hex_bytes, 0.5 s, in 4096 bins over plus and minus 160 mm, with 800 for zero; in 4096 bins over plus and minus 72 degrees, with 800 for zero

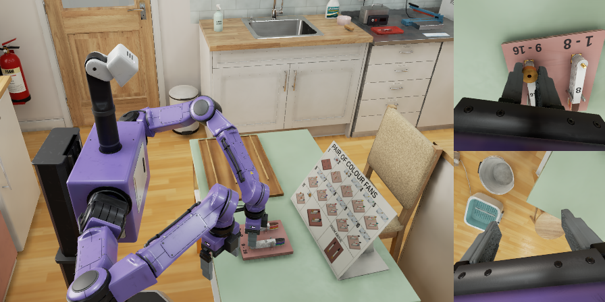R -8 859 739, 0 100 0, 66 0 75, 94. L 98 1053 1005, 0 100 0, 14 0 99, 23. Base. Camera 1910, 1 56 83, 100 -1 0

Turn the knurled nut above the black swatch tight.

8008008008008008000008008028017FD7FDEA7D21800800800
